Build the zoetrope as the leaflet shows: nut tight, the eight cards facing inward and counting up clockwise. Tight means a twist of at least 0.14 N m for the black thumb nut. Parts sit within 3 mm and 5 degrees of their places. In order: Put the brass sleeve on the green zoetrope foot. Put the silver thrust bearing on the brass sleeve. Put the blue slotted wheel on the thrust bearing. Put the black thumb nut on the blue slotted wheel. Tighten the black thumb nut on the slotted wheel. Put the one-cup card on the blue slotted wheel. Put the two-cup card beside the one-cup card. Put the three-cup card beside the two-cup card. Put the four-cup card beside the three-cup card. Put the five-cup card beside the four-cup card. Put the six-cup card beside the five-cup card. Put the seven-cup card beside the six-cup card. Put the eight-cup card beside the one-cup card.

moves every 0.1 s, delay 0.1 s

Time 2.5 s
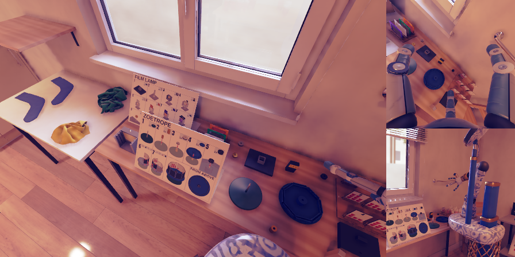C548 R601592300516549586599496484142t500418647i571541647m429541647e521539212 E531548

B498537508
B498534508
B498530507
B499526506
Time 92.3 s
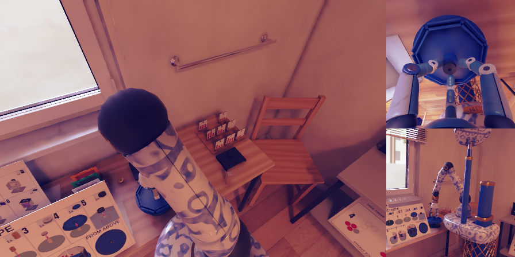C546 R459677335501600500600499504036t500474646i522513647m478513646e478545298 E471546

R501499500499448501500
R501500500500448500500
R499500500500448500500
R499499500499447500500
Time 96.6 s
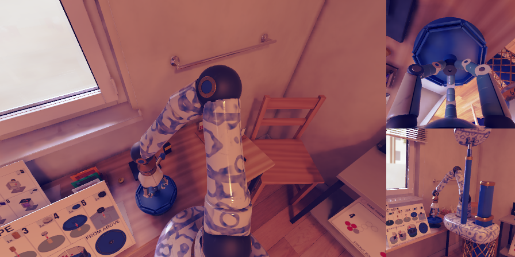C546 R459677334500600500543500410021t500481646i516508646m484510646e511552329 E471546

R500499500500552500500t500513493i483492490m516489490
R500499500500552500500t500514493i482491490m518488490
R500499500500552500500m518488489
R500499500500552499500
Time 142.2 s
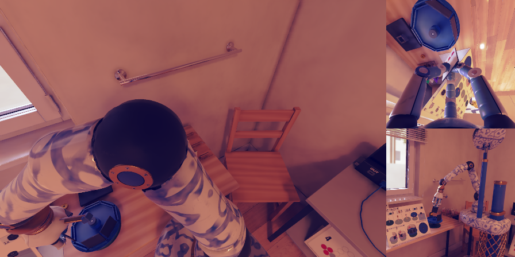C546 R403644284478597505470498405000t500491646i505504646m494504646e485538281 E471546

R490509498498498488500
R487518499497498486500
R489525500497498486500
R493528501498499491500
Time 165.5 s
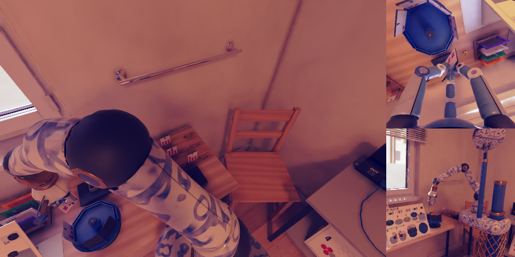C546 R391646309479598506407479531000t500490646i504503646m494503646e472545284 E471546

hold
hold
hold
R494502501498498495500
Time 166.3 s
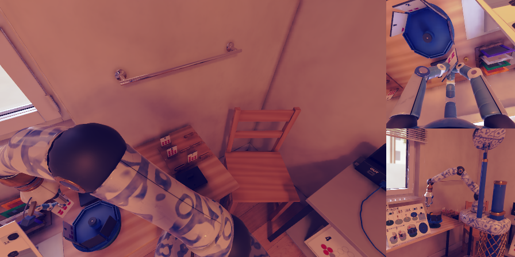C546 R385652308497600500403498525000t500490646i504503646m494503646e459556288 E471546

R498528501
R501523499500500500500
R501518500
R500513500
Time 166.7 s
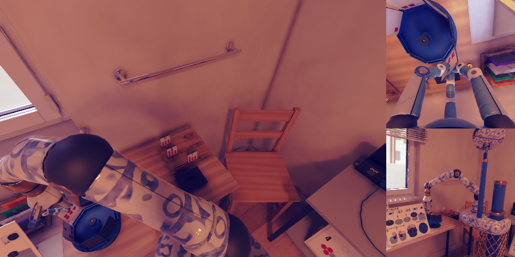C546 R385662308500600499403500524000t500490646i504503646m494503646e454562289 E471546

R500507500
R501503500
hold
hold
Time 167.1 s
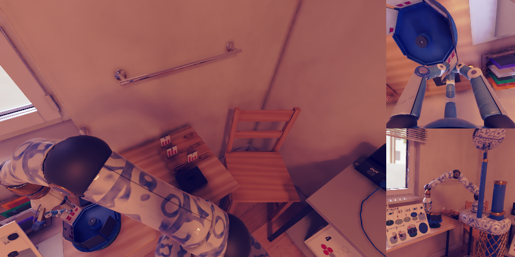C546 R385664308500600499403500525000t500490646i504503646m494503646e454562289 E471546

hold
R501500500500501500500
R502502500501501500500
R502503500501501500500
R501504500
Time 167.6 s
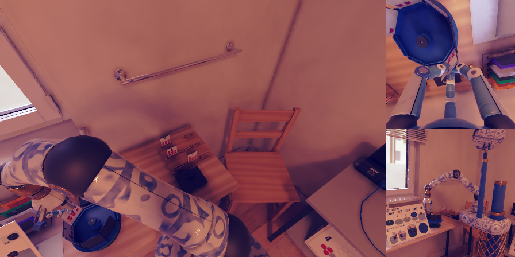C546 R386665309500600500403500526000t500490646i504503646m494503646e454562289 E471546

R500505500
R500505500
R500505500
R500506500
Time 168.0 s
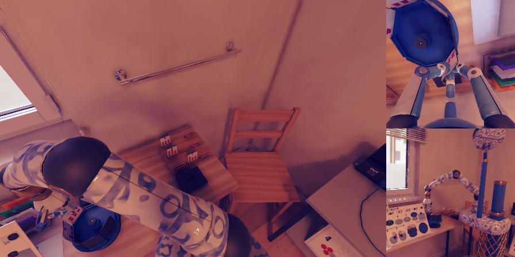C546 R386668309500600500403500526000t500490646i504503646m494503646e453563289 E471546

R500505500
R500504500
R500503500
R500503500
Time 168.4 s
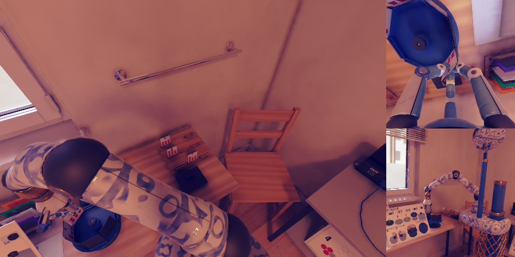C546 R386670309500600500403500526000t500490646i504503646m494503646e452564289 E471546

R501502500
R501501500
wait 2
R500500500t500510494i487492491m513493491
Rt500499500i499500500m501500500
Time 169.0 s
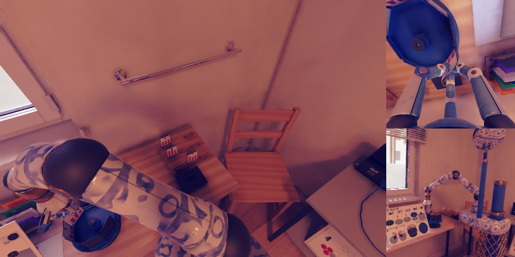C546 R386670309500600500403500526000t500490646i505503646m494503646e452564289 E471546

Ri501500500m499500500
Rt500499500i501501500m499501500
Rt500499499i501501499m499501499
R500499500500501500500t500498499i502501499m498501499
R500492500t500493500i508504500m494504500e501497495
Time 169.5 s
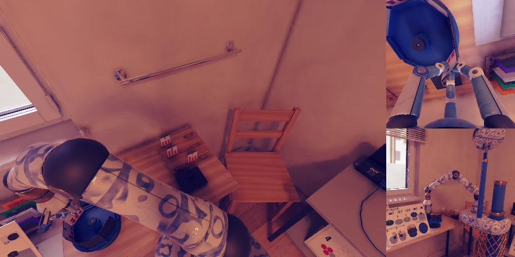C546 R386670309500600500403500526005t500487646i507505646m492505646e452564289 E471546

R501483501m494504501
R504472503501500504500t500497501i507503501m495503501
R509465508503501509500
R522468521506504517500m498501500
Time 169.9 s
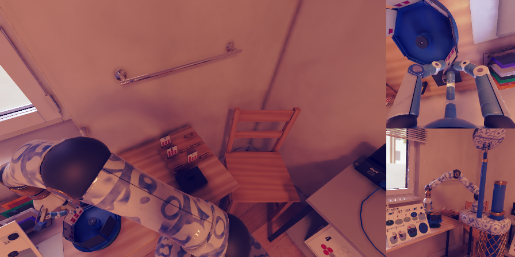C546 R387661310495600501404495527019t500481647i514509646m486508646e459556287 E471546

R533477534507508522500
R539488543506510518500
R539497547504511509500
R537503548503512503500
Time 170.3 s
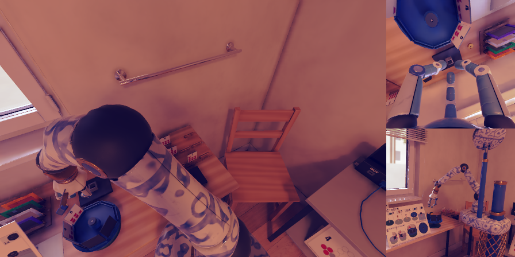C546 R400653325470595512413468536020t500482647i515509647m485509646e477543290 E471546

R537504548502512499500
R537504548502513498500
R536505548502513498500
R536505548502512498500
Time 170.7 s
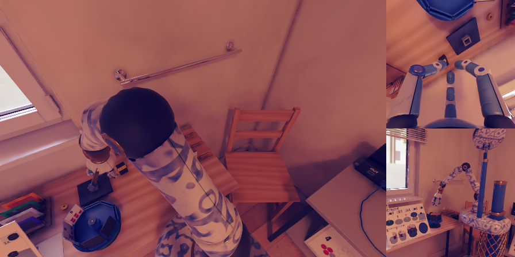C546 R416655347473594521421466551020t500482647i515509647m484509646e481543295 E471546

R537504549502512498500
R537504548502512498500
R537505548501512499500
R536505549500511500500
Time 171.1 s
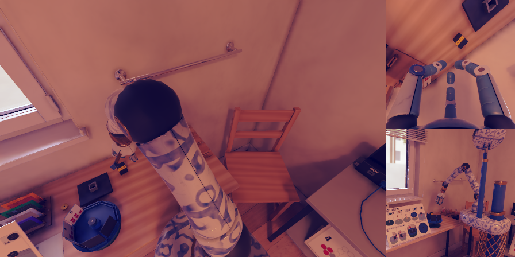C546 R433657368480594527430467564020t500482647i515509647m484509646e483545304 E471546

R536505549500511501500
R536504549499511501500
R536504549497510500500
R533506546495509499500
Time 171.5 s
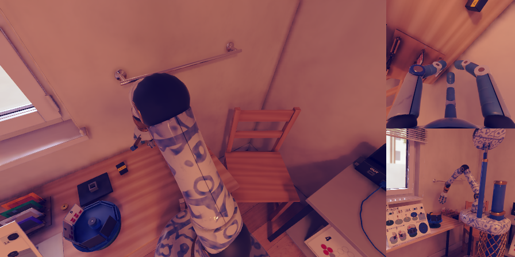C546 R449659390484595528442468575020t500482647i515509647m484509646e487550316 E471546

R529509540495508499500e502520528
R523513531497506500500e501519524
R516515522498504500500
R509515512
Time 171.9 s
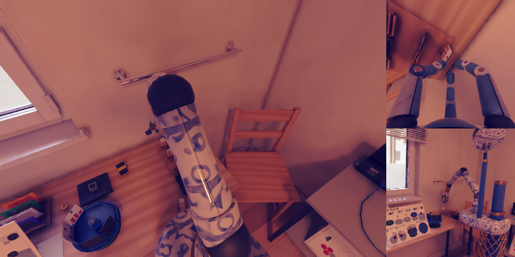C546 R461664405487597522450474583020t500482647i515509647m484509646e488558328 E471546

R503512505
R501506501
hold
hold
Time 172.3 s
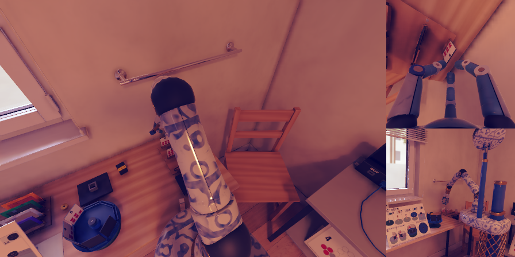C546 R462668407488597522451475583020t500482647i515509647m484509646e488560330 E471546

hold
R497506506495500497500
R494514512490500494500
R493524513486501492500
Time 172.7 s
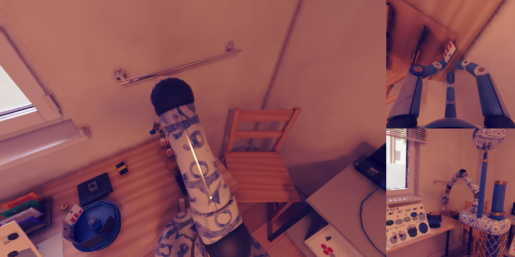C546 R461670409490598517450480584020t500482647i515509647m484509646e484566334 E471546

R495528510485501492500
R497527505490500494500
R499523501
R500516499
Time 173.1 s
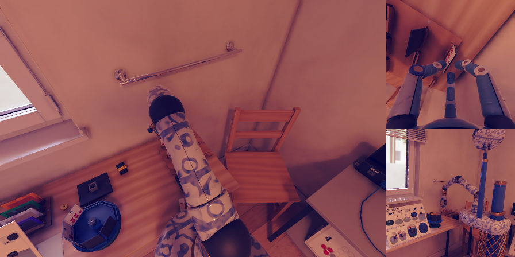C546 R460681412501600500450501586020t500482647i515509647m484509646e480583342 E471546

R500510500
hold
R500500500
hold
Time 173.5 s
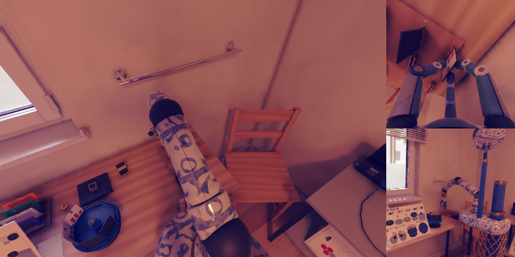C546 R460685412500600500450500586020t500482647i515509647m484509646e480584343 E471546

hold
Rt500503500i498499500m502499500
Rt500506500i496497500m504498500
hold
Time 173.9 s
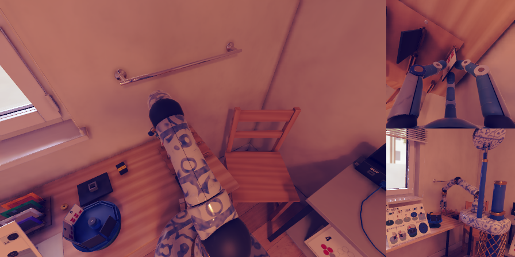C546 R460685412500600500450500586016t500484647i514508647m486508647e480584343 E471546

Rt500506500i495497500m504497500
Rt500506500i495498500m504497500
Rt500506500i495498500m504497500
Rt500500499i500500499m505497500
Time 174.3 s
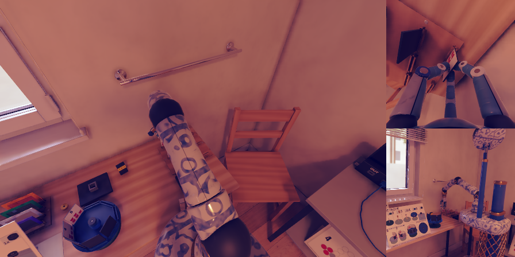C546 R460685412500600500450500586006t500490648i509506647m490506647e480584343 E471546

Rm505497499
Rm506496499
Rt500508497i493495497m505496496
Rt500517492i483490490m513491490
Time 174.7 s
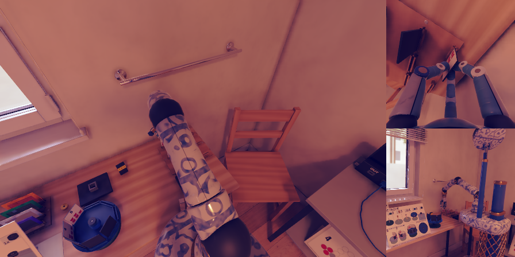C546 R460685412500600500449500586003t500489647i509506646m494504647e480584343 E471546

Rt500523487i476486483m521486482
Rt500523486i477485482m523484481
Ri477485482m524485480
Rt500521487
Rm523485480
hold
R500499500
R500492500
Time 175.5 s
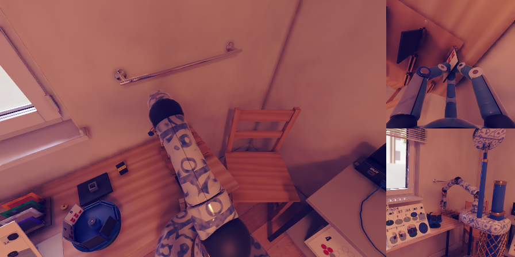C546 R460685412500600500449500586000t500492646i505505645m495505646e480584343 E471546

R501483499501500501500
R503472496505500504500
R504462492511500507500
R506453485518501511500
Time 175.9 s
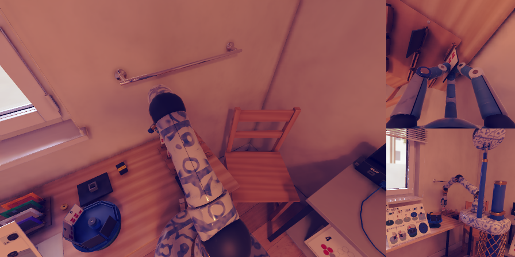C546 R461673410495599509450490586000t500492646i505505645m495505646e483571336 E471546

R506448479522502513500
R498448473515503509500
R486455468505503504500
R474470462
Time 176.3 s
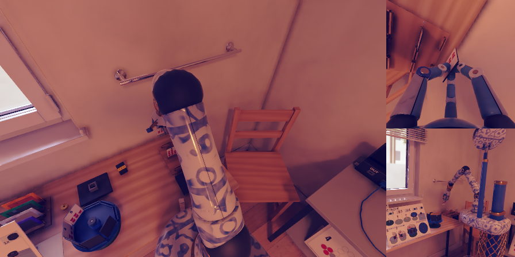C546 R459652400482593531456464582000t500492646i505505645m495505646e492548316 E471546

R468483455498501500500
R466493451498501500500
R465498450498501500500
R465499451497502501500
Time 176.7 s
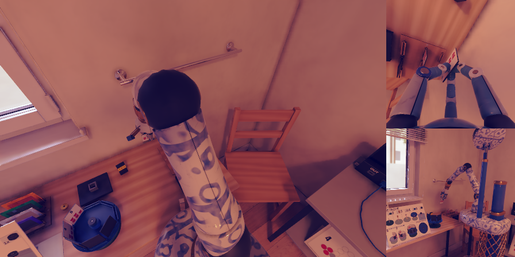C546 R444647379481593530458465584000t500492646i505505645m495505646e489542302 E471546

R466500450497502502500
R466500450497501503500
R466500450496500503500
R466499451494499504500
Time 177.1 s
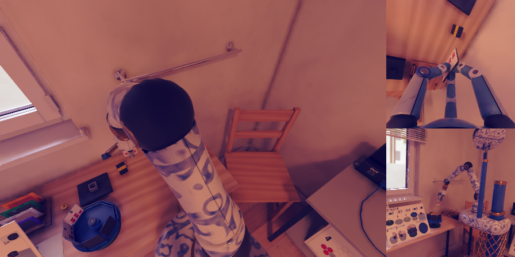C546 R429647357478594527461467586000t500492646i505505645m495505646e487540292 E471546

R467499451493499504500
R465499452491498503500
R463498454490497500500e487504492
R464498459491496498500e482507493
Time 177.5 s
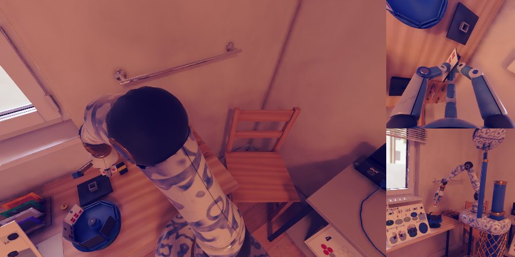C546 R413646336475596515460476588000t500492646i505505645m495505646e483540287 E471546

R468499463493496497500
R474499469496496497500
R480499475498497498500
R486499482499498499500
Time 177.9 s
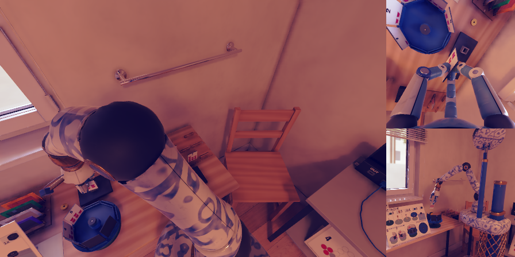C546 R402646322479597507454484587000t500492646i505505645m495505646e477543285 E471546

R492499489499498500500
R496500495
hold
hold
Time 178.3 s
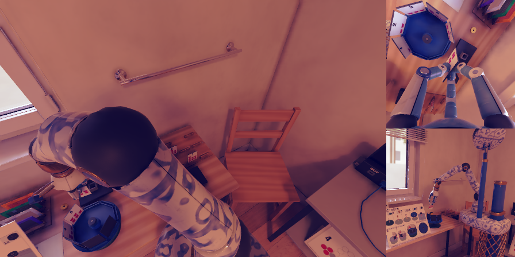C546 R399646319479597506453484587000t500492646i505505645m495505646e476543284 E471546

hold
R496503502499500494500
R491508504497500488500
R488517505495500485500
R490523504495500486500
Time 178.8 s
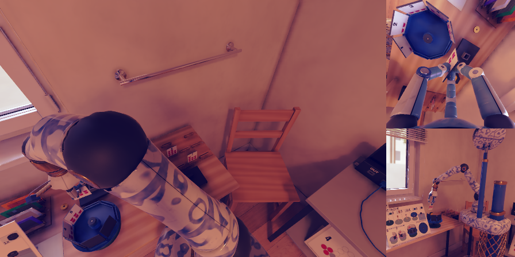C546 R397649320490599503451493587000t500492646i505505645m495505646e466550286 E471546

R494527502497500491500
R498528501
R501523501
R501518500
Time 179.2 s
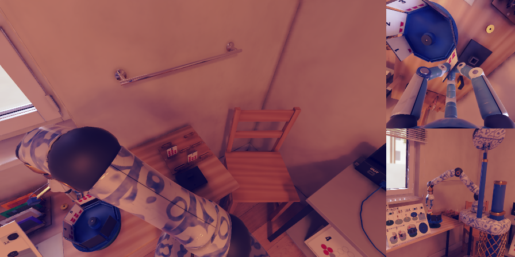C546 R395660320502600499451502587000t500492646i505505645m495505646e458558289 E471546

R500513499
R500508500
hold
R500500500
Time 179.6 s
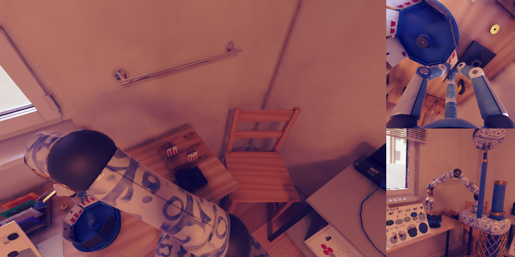C546 R395665321501600499451501587000t500492646i505505645m495505646e456560290 E471546

hold
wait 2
R500501499
R500502499
R500504499
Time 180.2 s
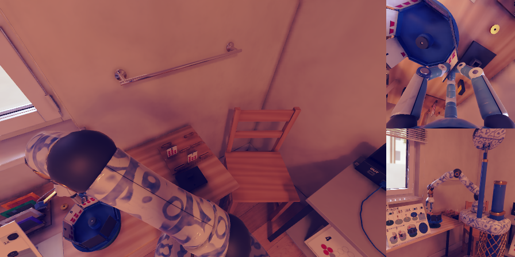C546 R395666320501600499451501587000t500492646i505505645m495505646e456560290 E471546

R500505499
R500505500
R500506500
R500506500
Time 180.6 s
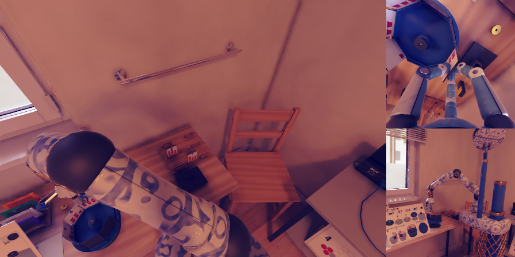C546 R395668320501600499451501587000t500492646i505505645m495505646e455561290 E471546

R500505500
R500504500
R500503500
hold
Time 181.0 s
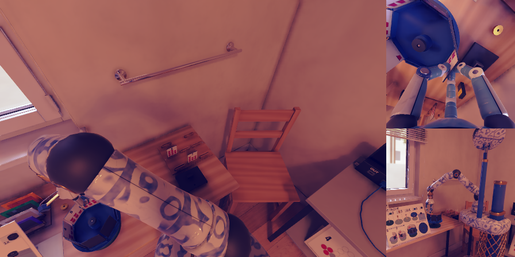C546 R395670320501600499451501587000t500492646i505505645m495505646e454562290 E471546

R501501500
hold
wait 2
Rt500511494i488492492m513492491
Rt500501500i499500500m501500500
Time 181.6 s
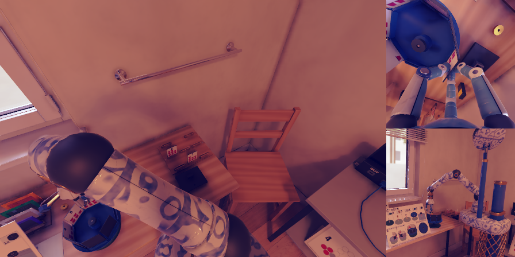C546 R395670320501600499451501587000t500492646i505505645m495505646e454562290 E471546

Rt500499500i501500500m499500500
Rt500499500i501500500m499500500
R500500500500501500500t500498499i502500499m499500499
R500499500t500498499i502501499m498501499
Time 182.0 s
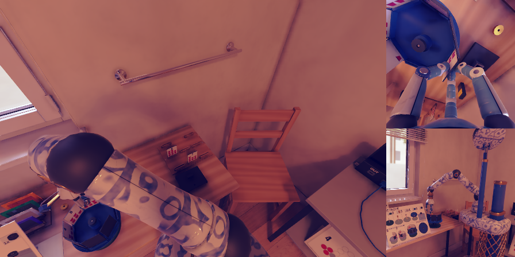C546 R395670320501600499451501587004t500489647i507506646m492506647e454562290 E471546

R500491500t500493499i507503500m493503500
R502482501500499501500t500493500i507503501
R510474505502499505500t500496500
R520473510505500510500i503501501m497501500
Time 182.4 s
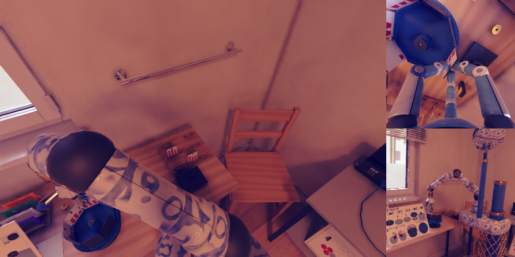C546 R396665321499600499451500587017t500482646i513509646m487508646e459557289 E471546

R537482518509500517500i502500501
R551495526512500521500m499500500
R557501530511500514500
R556503532508500504500
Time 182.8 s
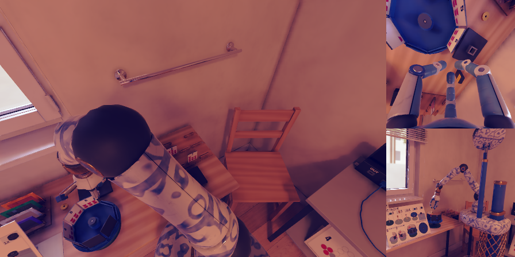C546 R412659330474596513454476586019t500482646i515509647m485509646e479542290 E471546

R554504533505499499500
R554504534504499496500
R554503534504499495500
R553504533504499495500
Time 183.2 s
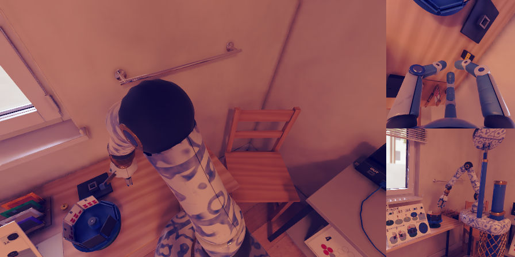C546 R437661345475595521453469583019t500482646i515509647m485509646e490539295 E471546

R554504534504500495500
R554504534504500494500
R553504534503500494500
R553504535503501494500
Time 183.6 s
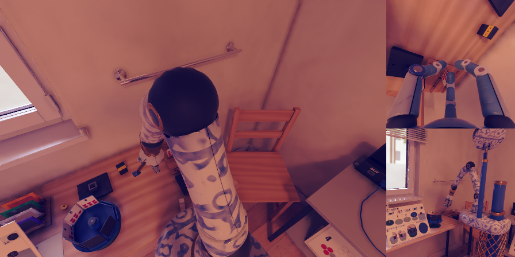C546 R460662359482595526450468580019t500482646i515509647m485509646e498539301 E471546

R553504535503502495500
R552504533501503495500
R548506532494503494500
R542510531487503492500
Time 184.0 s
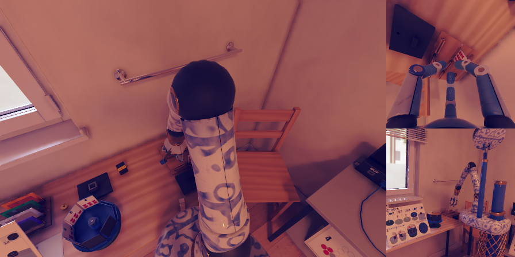C546 R484664374490596527450471581019t500482646i515509647m485509646e504541310 E471546

R533517528482502492500e493525542
R524523521481501494500e491531545
R513527512487500497500
R504528505495500499500
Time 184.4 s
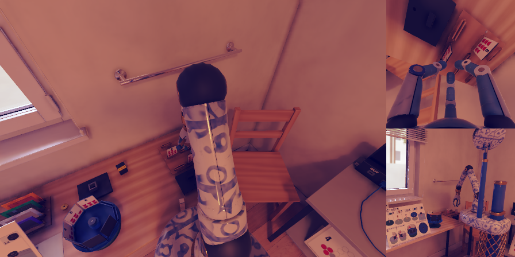C546 R497673384499600502450498586019t500482646i515509647m485509646e502553327 E471546

R501525501
R500520500
R500514499
R500509499
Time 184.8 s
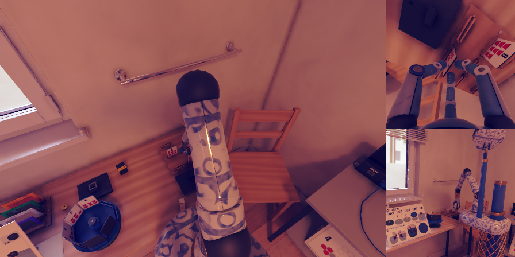C546 R498683384500600500450500586019t500482646i515509647m485509646e501558333 E471546

hold
R499501500
hold
R500500500
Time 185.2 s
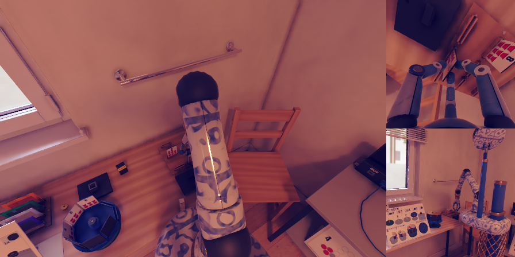C546 R497685384500600500450500586019t500482646i515509647m485509646e501559334 E471546

Rt500502500i497498500m502499500
Rt500504500i495497500m504498500
Rt500504500
Rt500504500i495497499m504498500
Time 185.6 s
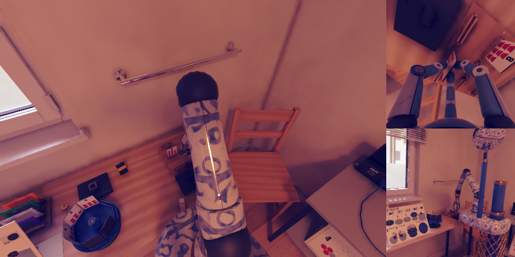C546 R497685384500600500450500586012t500485646i512507647m488507646e501559334 E471546

Rt500504500i495497499m504498500
Rt500504500i495497500m504498500
Rt500502500i498499500m504497500
Rt500499500i501500500m504497500
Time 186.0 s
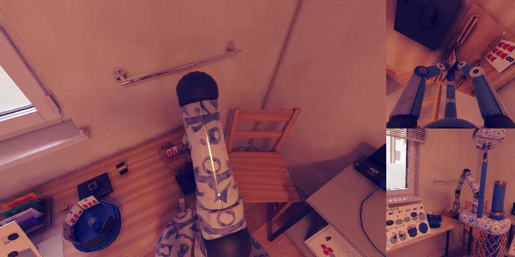C546 R497685384500600500450500586004t500488647i508505647m491505647e501558334 E471546

Rm505497500
Rt500505498i495496497m505497497
Rt500513494i484491491m514492490
Rt500520489i475486482m521487482
